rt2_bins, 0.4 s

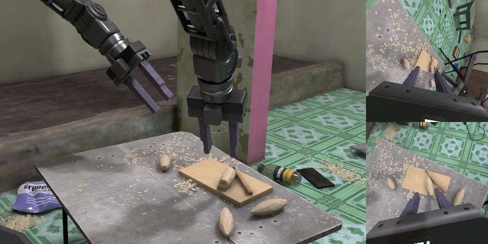R 661 -134 400, 30 17 -94, 50 -86 0, 47. L 657 69 457, 32 -64 -70, 19 -68 71, 46. Camera 11 -761 785, 62 71 -34, 76 -65 1

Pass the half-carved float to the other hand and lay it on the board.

0 120 123 147 128 128 128 147 128 128 128 128 128 128 149
